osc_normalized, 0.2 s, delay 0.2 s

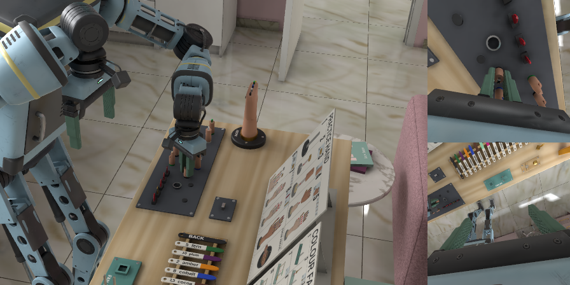R 401 -321 430, 0 0 -100, 0 -100 0, 110. L 396 125 24, 0 0 -100, -89 45 0, 17. Base. Camera 1004 -1190 1100, -31 77 -56, 92 39 3

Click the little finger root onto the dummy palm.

[0.000, 0.000, 0.000, 0.000, 0.000, 0.000, -1.00, 0.019, 0.052, 0.203, 0.000, 0.000, 0.000, 1.00, 0.000, 0.000, 0.000]
